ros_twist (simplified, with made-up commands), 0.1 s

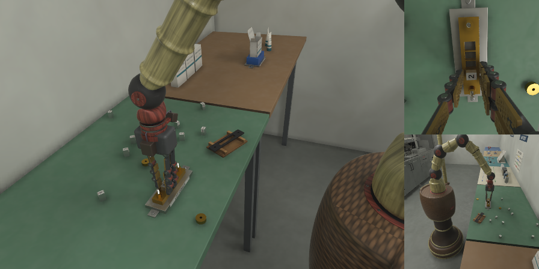R 539 256 50, 0 0 -100, -92 -38 0, 28. Base. Camera 5 574 618, 62 -54 -57, -69 -72 -7

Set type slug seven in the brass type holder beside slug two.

twist: {linear: {x: 0.002, y: -0.001, z: 0.017}, angular: {x: 0.03, y: -0.06, z: 0.00}}
gripper: {position: 0.036}
cmd_vel: {linear: {x: 0.000, y: 0.000}, angular: {z: 0.00}}
